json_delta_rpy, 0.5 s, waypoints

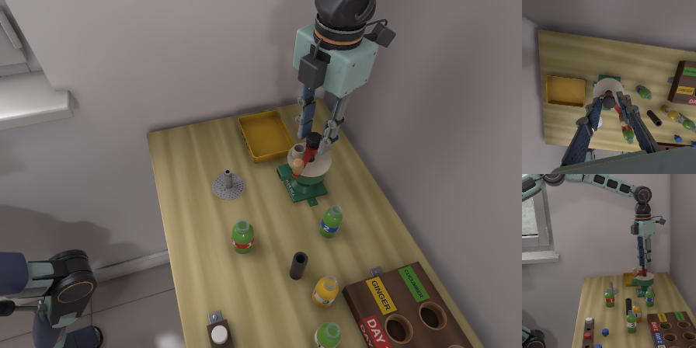R 689 -39 147, 0 -1 -100, 21 -98 1, 36. Camera 393 -346 571, 32 52 -79, 88 -48 4

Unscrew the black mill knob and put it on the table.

{"arm": {"position": {"x": -0.2, "y": 0.0, "z": -0.1}, "rotation": {"roll": 0.0, "pitch": 0.0, "yaw": -7.4}, "grip": 0.10}}
